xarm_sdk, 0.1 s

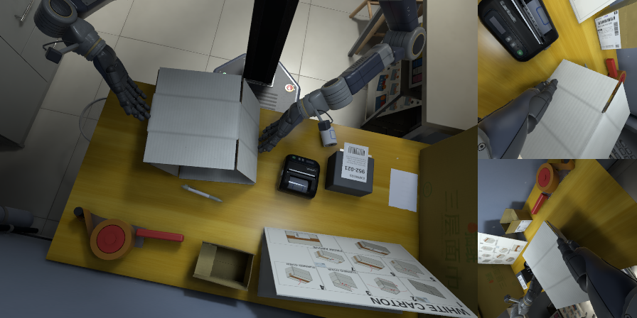R 486 -263 1000, -4 99 -10, 45 -7 -89, 26, tips 56 104 74, 26 143 97, 9 147 109, -20 142 100, -40 123 85. L 460 11 860, 12 -99 -8, -41 -12 90, 30, tips 55 -104 74, 27 -144 97, 2 -155 100, -24 -144 99, -39 -121 88. Base. Camera 821 -26 1645, -30 1 -95, -19 98 7
right.set_servo_cartesian([485.8, -262.9, 1000.5, -96.1, -26.4, 4.7])
right.set_gripper_position(232)
right.move_thumb(55.5, 103.7, 74.3)
right.move_index(26.3, 142.9, 96.7)
right.move_middle(8.5, 146.8, 108.8)
right.move_ring(-19.6, 142.1, 100.1)
right.move_little(-39.9, 122.6, 85.3)
left.set_servo_cartesian([460.1, 11.0, 860.4, 94.9, -24.8, 4.9])
left.set_gripper_position(269)
left.move_thumb(55.3, -103.7, 74.3)
left.move_index(26.6, -143.6, 96.6)
left.move_middle(1.6, -154.7, 100.3)
left.move_ring(-24.2, -143.5, 98.9)
left.move_little(-39.4, -121.0, 87.8)
base.move(0.0, 0.0, 0.0)

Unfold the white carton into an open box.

right.set_servo_cartesian([485.0, -242.1, 1000.6, -93.1, -25.2, 2.9])
right.set_gripper_position(221)
right.move_thumb(55.5, 103.6, 74.4)
right.move_index(26.6, 142.5, 97.4)
right.move_middle(0.9, 143.8, 111.0)
right.move_ring(-18.5, 144.1, 98.0)
right.move_little(-39.6, 122.0, 85.7)
left.set_servo_cartesian([468.8, 6.4, 859.5, 93.0, -24.8, 3.1])
left.set_gripper_position(252)
left.move_thumb(55.2, -103.9, 74.3)
left.move_index(26.7, -143.6, 96.5)
left.move_middle(6.1, -150.1, 105.9)
left.move_ring(-23.9, -148.6, 92.9)
left.move_little(-40.3, -122.8, 85.1)
base.move(0.1, -0.1, 0.0)
